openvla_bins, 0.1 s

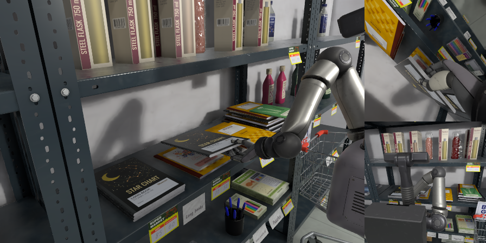R 170 69 846, -63 -43 65, -10 87 49, 5, tips 13 39 103, 17 55 105, 3 56 104, -10 55 102. Base. Camera 459, -5 -95 -32

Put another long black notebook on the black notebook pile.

128 128 128 128 128 128 0 128 128 128 128 128 128 128 128 128 128 128 128 128 129 128
